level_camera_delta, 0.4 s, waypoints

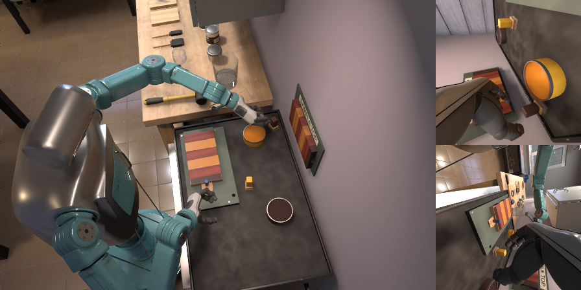R -89 1029 388, 63 77 11, -16 0 99, 52, tips 15 13 124, 21 80 125, 4 81 125. L 102 1065 779, 71 59 39, -48 0 88, 34, tips 15 -13 124, 15 -80 125, 6 -44 74. Base. Camera 2126, -6 85 52, 100 7 0

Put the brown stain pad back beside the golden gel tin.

done
